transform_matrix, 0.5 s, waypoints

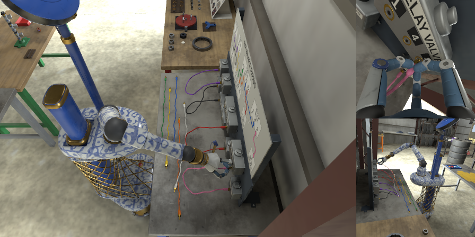R 675 -242 211, 82 2 -58, 31 -86 41, 6, tips 0 -13 133, 4 2 126, -11 10 133. Base. Camera 475 -745 1305, -4 59 -81, 100 3 -3
matrix: 0.489 0.308 0.816 0.675 0.511 -0.859 0.018 -0.242 0.706 0.409 -0.578 0.211; gripper: 0.006; thumb: 0.000 -0.013 0.133; index: 0.004 0.002 0.126; middle: -0.011 0.010 0.133
base: 0.000 0.000 0.000

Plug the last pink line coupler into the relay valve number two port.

matrix: 0.442 0.279 0.852 0.679 0.506 -0.862 0.020 -0.242 0.741 0.422 -0.522 0.213; gripper: 0.000; thumb: 0.000 0.000 0.123; index: 0.000 0.000 0.124; middle: 0.004 -0.002 0.120
